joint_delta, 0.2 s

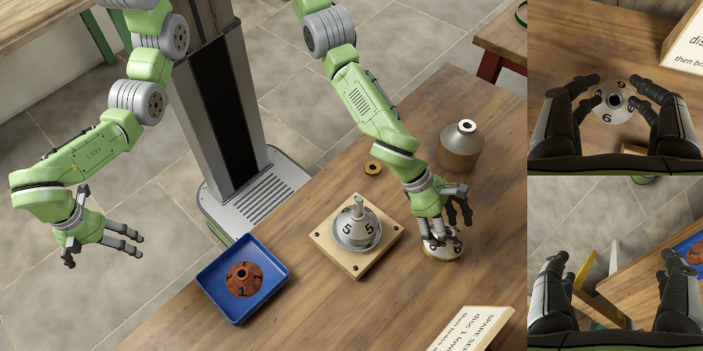R joints 59 -13 74 54 116 153 3, 299 -556 158, 0 0 -100, 59 81 0, 126, tips 18 -74 147, 18 74 147, -18 74 147, -18 -74 147. L joints -21 39 20 24 136 61 -61, 768 30 78, 62 15 -77, 24 -97 0, 41, tips 19 27 147, 18 -29 147, -18 -28 147, -18 29 147. Torso joints 765. Base. Camera 889 -471 943, -50 29 -81, 66 74 -14

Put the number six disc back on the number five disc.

R500499501500500500500500i500500500m500500500r500500500 L500501494500500493505490t500497499i500504499m500504499r500496499 B500500500
